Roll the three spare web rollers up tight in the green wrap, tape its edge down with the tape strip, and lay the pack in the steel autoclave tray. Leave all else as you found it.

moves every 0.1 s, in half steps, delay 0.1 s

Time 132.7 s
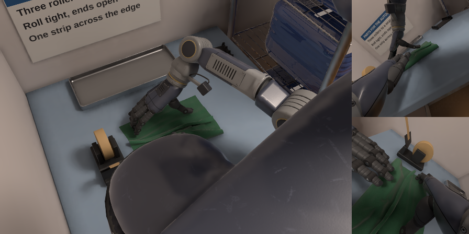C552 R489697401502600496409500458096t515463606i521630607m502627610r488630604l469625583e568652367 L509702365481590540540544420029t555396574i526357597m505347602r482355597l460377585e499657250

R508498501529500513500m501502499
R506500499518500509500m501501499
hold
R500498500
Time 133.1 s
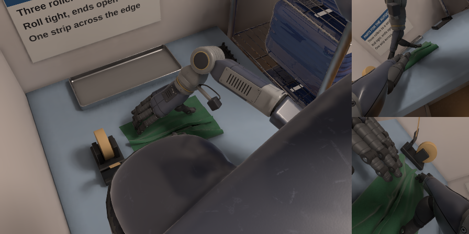C552 R490697402492599515409499458096t515463606i521630607m504630609r488630604l469625583e575658360 L509702365481590540540544420029t555396574i526357597m505347602r482355597l460377585e499657250

hold
hold
hold
L497516507
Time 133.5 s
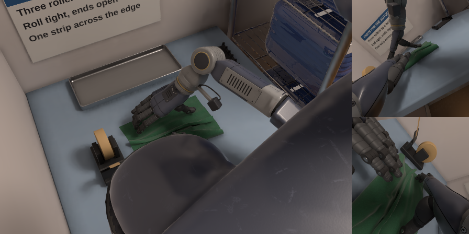C552 R490697402492599515409499458096t515463606i521630607m504630608r488630604l469625583e575658360 L509702365481590540540544420029t555396574i526357597m505347602r482355597l460377585e499657251

L494532515
L496532511
L502526500
L508514488
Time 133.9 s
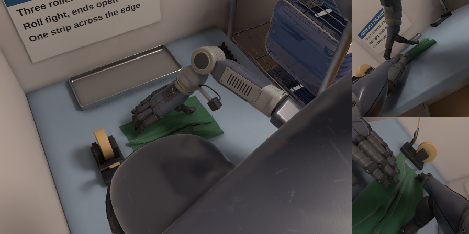C552 R490697402492599515409499458096t515463606i521630607m504630608r488630604l469625583e575658360 L508708367481590539540544420029t555396574i526357597m505347602r482355597l460377585e499658253

L512502478
L514500473
L512502476
L508500485
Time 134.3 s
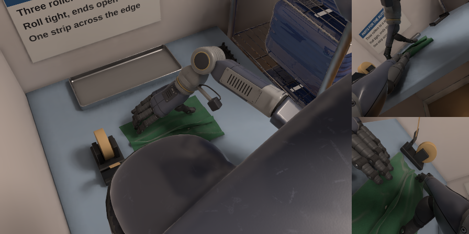C552 R490697402492599515409499458096t515463606i521630607m504630608r488630604l469625583e575658360 L510709363480590540540544420030t555396574i526356596m505346601r482355597l460377585e499657251

Li501501501
hold
Lr501501501
Li500501502
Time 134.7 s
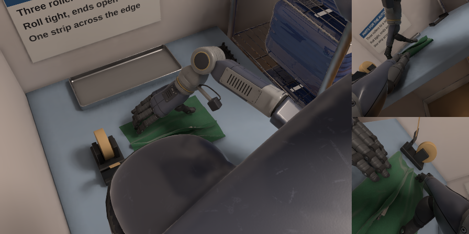C552 R490697402492599515409499458096t515463606i521630607m504630608r488630604l469625583e575658360 L511709361480590540540544420030t555396574i527356596m505347602r482355597l460377585e499657250

hold
hold
hold
hold
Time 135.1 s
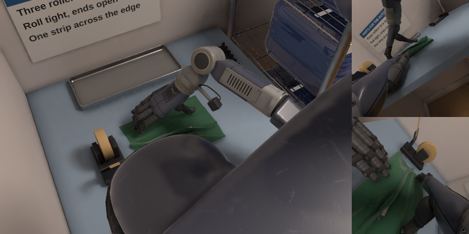C552 R490697402492599515409499458096t515463606i521630607m504630608r488630604l469625583e575658360 L511709362480590540540544420030t555396574i527356596m505347602r483355597l460377585e499657250

Li500502502
Lr500501501
hold
hold
hold
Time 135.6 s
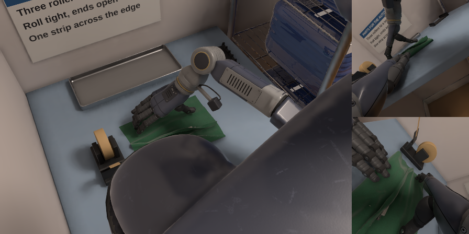C552 R490697402492599515409499458096t515463606i521630607m504630608r488630604l469625583e575658360 L511709362480590540540545420030t555396574i527356597m505347602r482355597l460377585e499657250

hold
R501492494t500506506i500492507m500493506r500494506l502494507
R502484489t500512510i500486511m500488510r500489510l503490511
R502482487i500486511m500488510r500488509l502490511 Lr500500501
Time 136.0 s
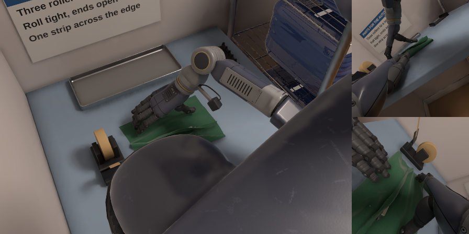C552 R490696402492599515409499458096t515464607i521629609m504629610r488629606l470624585e575658360 L511709362480590540540545420030t555396574i527356597m505347602r482355597l460377585e499657250

R502484489t500509506i500485509m500487508r500487509l501489509
R502484489t500506504i500485508m500487508r500487508l500489509 Li500502502
R502484489t500505502i500486506m500487506r500489506l500490507
R501490494t500504502i500487503m500488503r500488503l500490506
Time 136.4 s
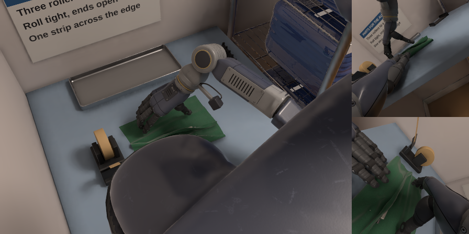C552 R491692399492599515409499458096t515478618i521607623m504610623r488611619l472608600e575658359 L511709361480590540540545420030t555396574i527356596m505347602r482355597l460377585e499657250

Rt500505502i500491501m500488501r500488501l501491505 Lr500499499
Rt500508504m500494500r500493501
Rt500508504m500496500r500495500 Lr500499498
Rt500510504
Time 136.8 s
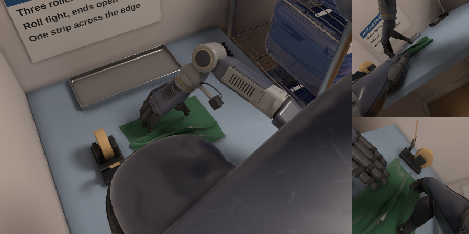C552 R490691399492599515409499458096t515485622i521596625m504598625r488599622l472598606e575658359 L511709362480590540540544420030t555396574i527356596m505347602r482354596l460377585e499657250

R502498498t500511502
Rt500501500i500498500m500498500 Lr500500499
Rt500510502i500493501m500496500
Rt500503500i500499500m500499500
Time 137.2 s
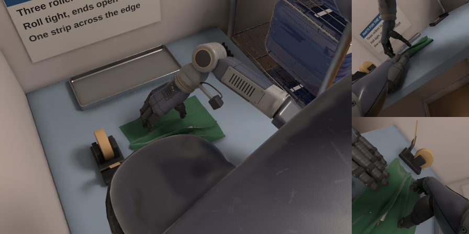C552 R491691399492599515409499458086t515495624i521595625m504596625r488596621l473597606e575658359 L511709362480589540540545420029t555396574i527357597m505347602r483355598l460377585e499657250

Rt500513501i500496500m500498500
Rt500499499i500504499m500502500 Lr500499498
hold
Li499502502r500499497
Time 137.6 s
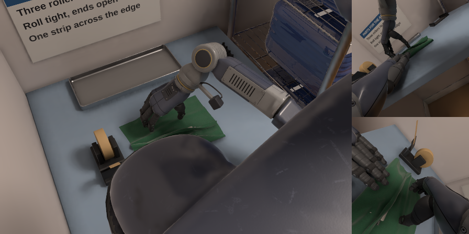C552 R491691399492599515409499458077t515502625i521593625m504595625r488596621l473597606e575658359 L511708362480589540540545420029t555396574i527357597m505347602r482356598l460377585e499657250

Ri500502500 Lr500499497
Lr500499496
Li500502502r499498495
Li500502503r499497495
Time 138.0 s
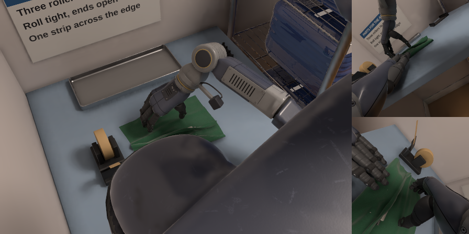C552 R491691399492599515409499458083t515498624i521596625m504596625r488596621l473597606e575658359 L511708362480589540540545420029t555396574i526357597m505347602r482355598l460377585e499657250

Lr500500501
R503504493496502501500 Li500502503r501502504
R508514485492506499500 Lr501503504
R511516480491506497500 Li501501502
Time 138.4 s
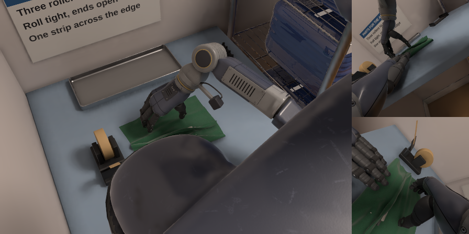C552 R491692398492599513409498459083t515498624i521596625m504596625r488596621l473597606e576659358 L511709362480590540540545420030t555396574i526356597m505347602r482355597l460377585e499657250

R511508482 Li501501501
R511504482
R509502482 Li500506506
R509500482 Li500504504
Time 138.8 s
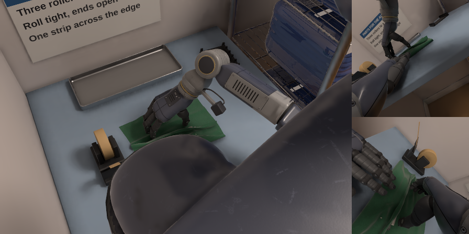C552 R493694394493599510408498461083t515498624i521596625m504596625r488596621l473597606e577660356 L511708362480589540540545420029t555396574i527357597m505347602r483355597l460377585e499657250

R509498482 Li500501500
R507498483
R507500483 Li500500498
R506500487 Li500500498
